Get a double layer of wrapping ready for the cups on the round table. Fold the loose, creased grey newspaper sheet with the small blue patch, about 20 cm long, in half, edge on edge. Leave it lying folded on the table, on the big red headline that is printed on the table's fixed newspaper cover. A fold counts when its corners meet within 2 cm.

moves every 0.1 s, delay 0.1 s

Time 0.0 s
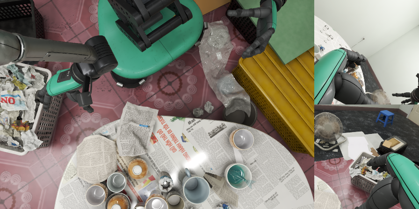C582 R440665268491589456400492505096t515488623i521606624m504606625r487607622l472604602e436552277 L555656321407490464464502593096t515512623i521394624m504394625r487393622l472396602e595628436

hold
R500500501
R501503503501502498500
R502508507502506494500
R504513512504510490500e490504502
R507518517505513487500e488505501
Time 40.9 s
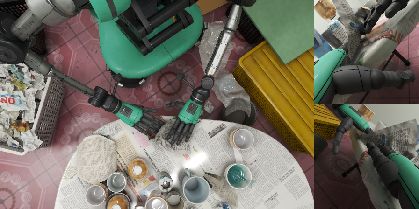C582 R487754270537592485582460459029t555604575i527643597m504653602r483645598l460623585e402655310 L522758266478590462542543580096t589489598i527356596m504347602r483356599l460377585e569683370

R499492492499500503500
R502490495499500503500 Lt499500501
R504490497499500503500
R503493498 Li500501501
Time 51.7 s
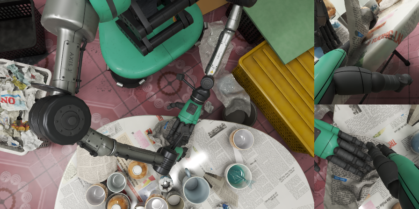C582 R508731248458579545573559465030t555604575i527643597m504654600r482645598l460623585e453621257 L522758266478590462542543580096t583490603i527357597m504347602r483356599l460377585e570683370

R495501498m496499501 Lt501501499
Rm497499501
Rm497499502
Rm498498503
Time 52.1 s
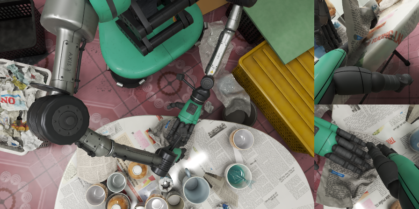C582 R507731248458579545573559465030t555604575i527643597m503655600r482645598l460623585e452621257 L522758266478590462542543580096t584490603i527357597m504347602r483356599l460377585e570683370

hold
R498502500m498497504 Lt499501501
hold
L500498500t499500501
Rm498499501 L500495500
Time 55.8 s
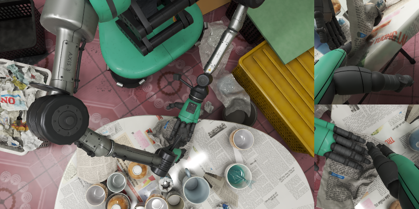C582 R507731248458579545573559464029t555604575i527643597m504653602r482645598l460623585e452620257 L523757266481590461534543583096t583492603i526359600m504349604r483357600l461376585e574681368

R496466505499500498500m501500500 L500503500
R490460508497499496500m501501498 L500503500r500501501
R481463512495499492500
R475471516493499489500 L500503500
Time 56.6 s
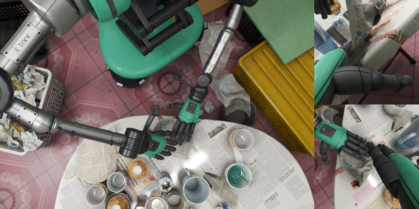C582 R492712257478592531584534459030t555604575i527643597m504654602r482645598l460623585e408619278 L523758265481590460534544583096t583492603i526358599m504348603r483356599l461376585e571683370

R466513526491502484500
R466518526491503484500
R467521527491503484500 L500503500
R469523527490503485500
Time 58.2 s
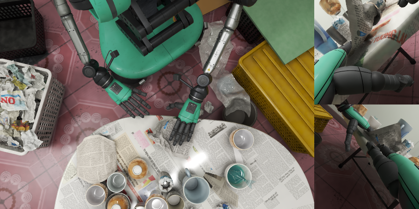C582 R478755289533591475572459444030t555604575i527643597m504654602r482645598l460623585e420665367 L523758265481590460534544583096t583492603i526358599m504348603r483356599l461376585e569683371

R510503495
hold
hold
hold
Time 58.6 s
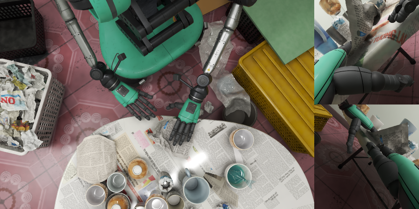C582 R482756287532591474572459444030t555604575i527643597m504654602r482645598l460623585e419666365 L523758266481590460534544583096t583492603i526358599m504348603r483356599l461376585e570683371

hold
R510500495
R519500489
R524500484
R521500483499500501500
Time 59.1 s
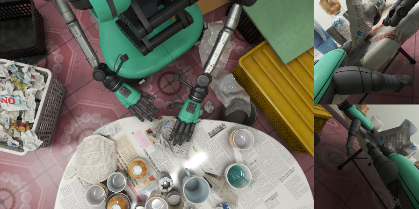C582 R487756284532591474572459444030t555604575i527643597m504654602r482645598l460623585e420669361 L523758266481590460534544583096t583492603i526358599m504348603r483356599l461376585e570683371

R511499483496499504500
R499498485493498508500
R492497487493498510500
R490495488494498510500
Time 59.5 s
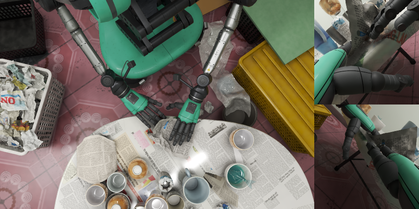C582 R490756279528591470575460447030t555604575i527643597m504654602r482645598l460623585e419670357 L523758266481590460534544583096t583492603i526358599m504348603r483356599l461376585e570683371

R491491489496496510500
R493488491498494510500
R495486492499493509500e458471434
R496486492499494509500e469470434
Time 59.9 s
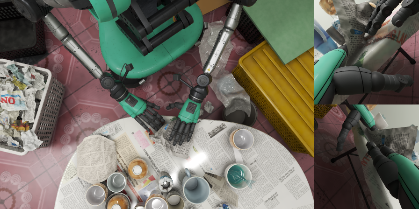C582 R487753274516592466583468454029t555604575i527643597m504654602r482645598l460623585e407665343 L523758266481590460534544583096t583492603i526358599m504348603r483356599l461376585e570683371

R499484492501494509500e479468430
R500483492503494509500
R500483492505494509500
R500484492504494509500
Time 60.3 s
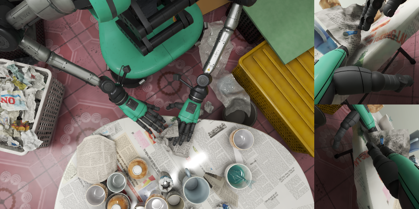C582 R485746270507595468590481462029t555604575i527643597m504653602r482645598l460623585e398648309 L523758265481590460534544583096t583492603i526358599m504348603r483356599l461376585e570683371

R500490494503496506500
R500496498
hold
hold
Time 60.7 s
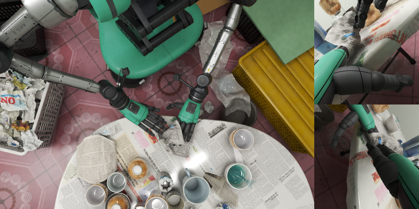C582 R485743269501596472593488465029t555604575i527643597m505653602r482645598l460623585e399643300 L523758265481590460534544583096t583492603i526358599m504348603r483356599l461376585e570683371

hold
R499499493496494501500
R499499485492487502500
R499498481491483503500
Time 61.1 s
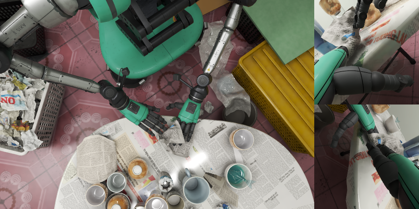C582 R485742268502595470594488468029t555604575i527643597m504653602r482645598l460623585e399642300 L523758266481590460534544583096t583492603i526358599m504348603r483356599l461376585e570683371

R500497482493484502500
R501497488496490501500
hold
hold
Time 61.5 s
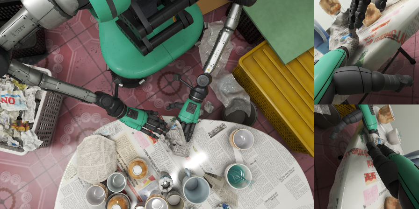C582 R486741261507592461599488490029t555604575i527643597m505653602r482645598l460623585e400641297 L523758265481590460534544583096t583492603i526358599m504348603r483356599l461376585e570683371

hold
Ll502504504
hold
Rm499500500 Ll501504504
Ll500501502
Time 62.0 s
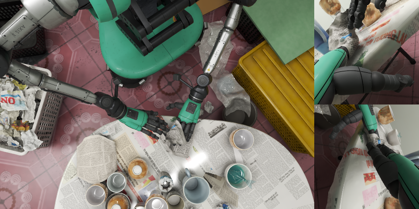C582 R486741261507592461599488489029t555604575i527643597m504653602r482645598l460623585e400641297 L523758265481590460534544583096t583492603i526358599m504348603r483356599l462379588e570683371

hold
Ll501502502
Ll501503503
hold
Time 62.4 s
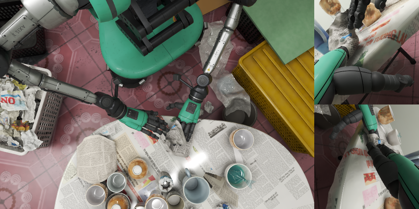C582 R486741261507592461599488489029t555604575i527643597m504653602r482645598l460623585e400641297 L523758265481590460534544583096t583492603i526358599m504348603r483357599l462379588e570683371

hold
L502502499498500494500
L504502498496501489500
L506501497494501485500l501503503
L507500497493501484500
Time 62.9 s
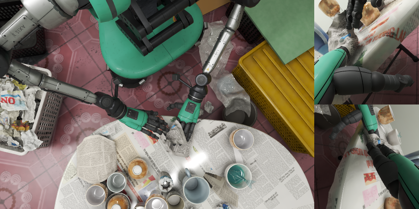C582 R486741261507592461599488489029t555604575i527643597m504653602r482645598l460623585e400641297 L524758265490589456539544581096t583492603i526357598m504348604r483357600l463382591e573680368

L507499497492501483500
L506498497492501482500e502496494
L505497497492501482500e500497494
L505497497492501483500e498499496
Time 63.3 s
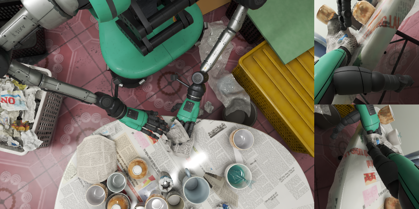C582 R486741261507592461599488489029t555604575i527643597m504653602r482645598l460623585e400641297 L528757263510584447550542576096t583492603i525357597m504349604r483357600l463383592e574679366

L505496497492501483500e497500498
L504495497492501482500e496501498
L503494497493501482500e496501498
L503495498493500483500e495501498
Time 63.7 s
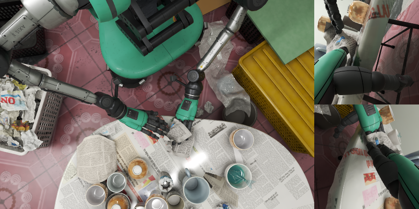C582 R486741261507592461599488489029t555604575i527643597m504653602r482645598l460623585e400641297 L530754262528573437560538570096t583492603i524357598m504349604r483357600l463383592e573679365

Rm500500501 L503495499494500484500
L502495499494501485500
L501495499495501488500
Rm500501499 L501496499496501490500
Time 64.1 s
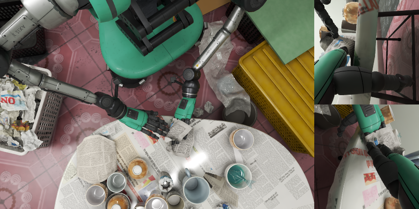C582 R486741261507592461599488489029t555604575i527643597m504653603r482645598l460623585e400641297 L532752261541560431567530567096t583492603i524358599m504350605r483357600l463383592e572679365

Rm500502497 L500497500498500493500
hold
Rm499502497
Rm499502497
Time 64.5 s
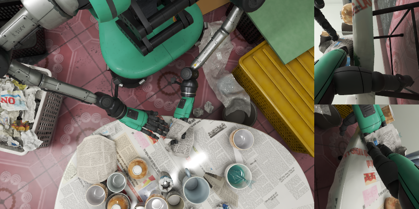C582 R486741261507592461599488489029t555604575i527643597m505652604r482645598l460623585e400641297 L533750261546555430569527567096t583492603i524358599m504350605r483357600l463383592e571680365

hold
Rm499502496
Rm499502496
Rm499502495
R503498499503501500500m499503494 L500501500500501500500
R509495498508502499500m499505491 L500501500500501501500
R512493497512504499500m499503494 L500501500501500501500
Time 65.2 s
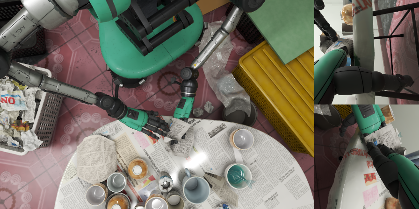C582 R487741261507594466599488488030t555604575i527643597m505655599r482645598l460623585e401639293 L533751261545555430569528566096t583492603i524358599m504350606r483357600l463383592e571680365

R510494498511504500500 L500502500502500502500
R509495499510503500500m500498504e509490482 L499502500502500503500
R508496500509502499500m501497506e510490482 L500502501502500504500
R507496498508502499500m501497506e511489482 L499502501502500504500
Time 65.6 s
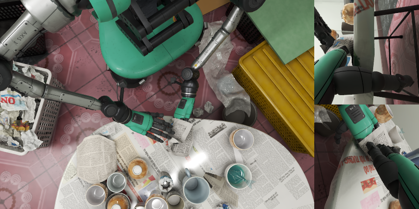C582 R491739261506598479598490482030t555604575i527643597m504655598r483645597l460623585e405635285 L532751261542559431568530567096t583492603i524358599m504350606r483357600l463383592e572679365

R505498498506502499500r498500500e509489484 L499502501502500504500
R504498498506502500500e509491486 L499502500502500504500
R503498499506502500500r498499501e508493488 L499502500502500505500
R504499499506502500500m500499501 L499502500502500505500
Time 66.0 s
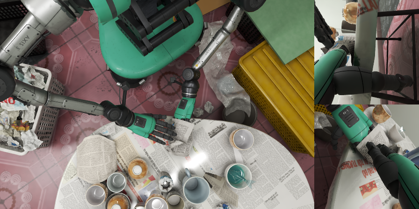C582 R493738261506599487597491478030t555604575i527643597m505654601r483645597l460623585e409631280 L532752261538564433565533568096t583492603i524358599m504350605r483357600l463383592e572680365

R504499499506502499500r498499501 L499503501503500505500
R505499498507502499500 L498503501504500507500
R506499497508502500500 L498504501505500509500
R508500496509503500500 L498505502505500511500
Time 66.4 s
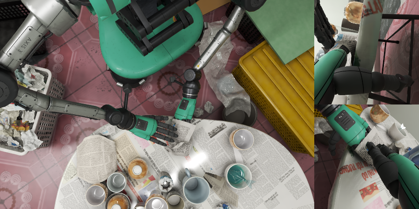C582 R495738261507600496596492475029t555604575i527643597m505653602r482645597l460623585e413629276 L531754262531570436561536570096t583492603i524358599m504349605r483357600l463383592e573679365

R508500496511503499500 L497505502506500513500
R507501498510503499500 L497505502506500512500i503503503
Rm499500500r501500500 Li503502503
hold
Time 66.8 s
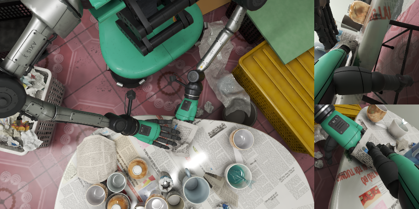C582 R498738260508599508595494471029t555604575i527643597m505653602r481645598l460623585e417627271 L529756262520578441555540573096t583492603i525357598m504349605r483357600l463383592e574679366

R500500500501500500500 Li504504505
Rr501500500 Li505502502
R500500500500500500500 Li505499498
Rm499500500
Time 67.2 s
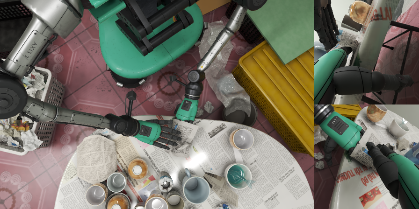C582 R498738260509599508595494471029t555604575i527643597m505653602r482645597l460623585e418627271 L529756262520578441555541573096t583492603i526358599m504349605r483357600l463383592e574679366

hold
Li504498498
hold
R501498500504503500500 L499502500502500503500i503498498
R501496500508507499500 L497502501504500507500i499501501
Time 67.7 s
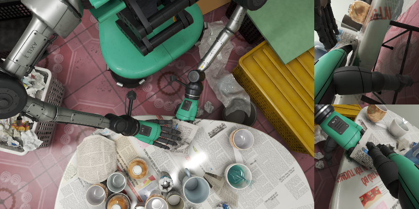C582 R498738260508599508595494471029t555604575i527643597m504653602r482645597l460623585e417627271 L529756263520578441555540573096t583492603i529355596m504349605r483357600l463383592e574679366

R502494499511510499500 L497502502506500511500i498502502e503497498
R502495500512511499500 L496503503507500513500i498500500
R504496499513511499500 L496503502508499515500
R504500500513510499500 L494504503509499516500
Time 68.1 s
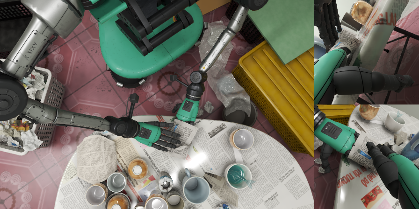C582 R499735260512597522590499457029t555604575i527643597m504653602r482645597l460623585e419625270 L527757264506585448548543576096t583492603i527356597m504349605r483357600l463383592e574679366

R505502499513509499500 L494503503509499516500
R506504499512508500500 L494502504508499515500
R507506500510508500500 L496502503506499512500
R507509500508507500500m498499501 L498502502504499507500
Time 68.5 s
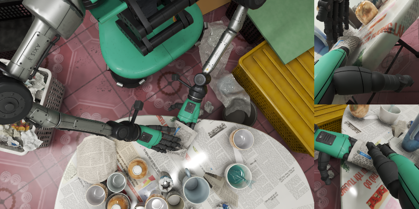C582 R502736261516592537585507447030t555604575i527643597m506654601r482645597l460623585e423626268 L524758265488590458538544582096t583492603i527356597m504348603r483357600l463382591e572681368

R506510500506506500500 L499502501503500503500i500499499
R506509499504505500500m497499502
R504508499502504500500 L500503501501500501500
R502508500502503500500 Li500500501e498501500
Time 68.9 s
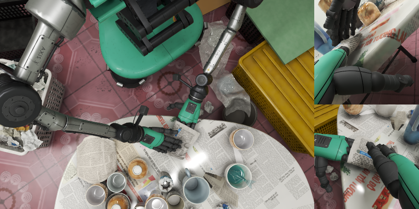C582 R504740261519589542580511441030t555604575i527643597m506654601r482645597l460623585e425630267 L523758265484590460536543583096t583492603i527356596m505348603r483357600l463380589e572681369

R500508500
R500507499m496499501 Li500502502
R500505499500500501500 Li500503503
Rm494499501l500499501 Ll499503503
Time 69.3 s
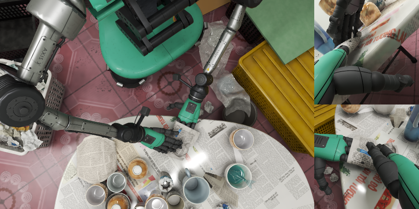C582 R505742261520588542579511440030t555604575i527643597m507654602r483645597l460623585e425632268 L523758265483590459535544583096t583492603i526357598m504348603r483357600l464380589e572681368

R499503500m493499501
hold
hold
R499503500503500500500m493499500 L500499500r499500500
R499504500504500499500m493499500 L501497499500500499500
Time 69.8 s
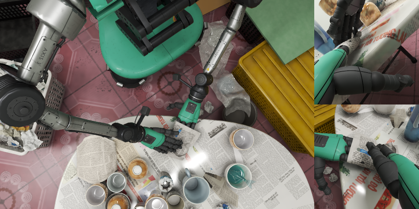C582 R505742261520589542580510440029t555604575i527643597m506653602r482645597l460623585e425632268 L523758265483590459535544583096t583492603i526358599m504348603r483357600l464380589e573680368

R498504500505501498500m493499500 L502495499499500498500
R498504499m493498501e497508504 L502494500498500498500r500499499
R498503500m493498502r499498502 L504494503498501498500
R498503501502500501500 L507495506498500498500
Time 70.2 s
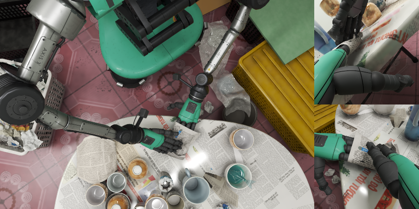C582 R505742260523587544580509440030t555604575i527644596m505653601r483646596l460623585e423635270 L524756266485590459536544582096t583492603i526359600m504349604r483359602l463383592e577678366

L509497511
Ri500500501r499498503l500499501 L510498515
R499503501 L510500517
L509500516
